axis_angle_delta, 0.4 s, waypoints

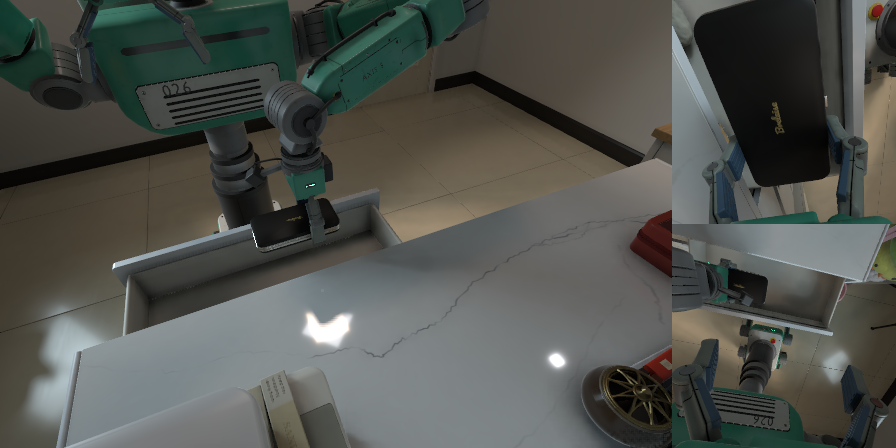R 395 -68 1073, 0 0 -100, 0 -100 0, 116. L 437 101 782, 0 0 -100, -100 -1 0, 81. Base. Camera 908 -3 1220, -69 23 -68, 36 93 -5

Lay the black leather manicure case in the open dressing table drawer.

right position: 0.0 0.0 0.0; rotation: 0.39 -0.92 0.01 0.1
left position: 0.1 0.1 -9.4; rotation: 0.26 0.37 -0.89 0.6; gripper: 6.0
base: 0.0 0.0 0.0
